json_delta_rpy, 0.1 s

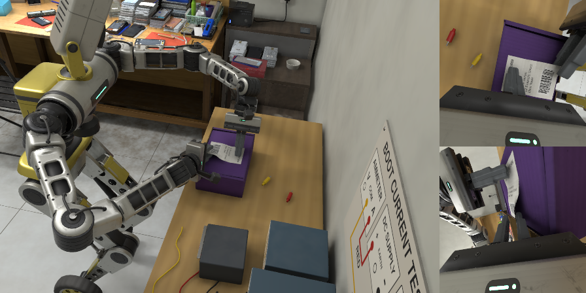R 457 -21 101, 23 91 -34, -1 -34 -94, 16. L 549 5 93, -1 -48 -88, -100 3 -1, 0. Base. Camera 620 -899 878, -11 76 -65, 98 19 5

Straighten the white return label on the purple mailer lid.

{}
